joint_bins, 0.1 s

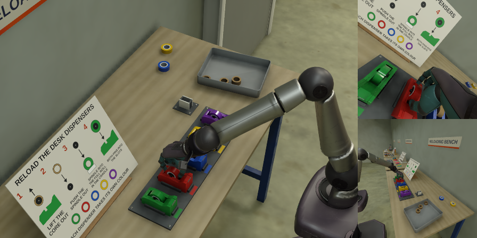R joints -4 26 33 97 -54 39 67, 560 230 63, 0 1 -100, 100 -1 0, 27, tips 14 18 124, 15 75 125, 7 45 63, -10 43 56, -22 42 51. Torso joints 565. Base. Camera -3 1179 1440, 35 -61 -72, -87 -50 0

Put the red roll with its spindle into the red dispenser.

128 128 128 128 128 128 128 33 128 128 128 128 128 128 128 128 128 128 128 128 128 128 128 128 128 128 128
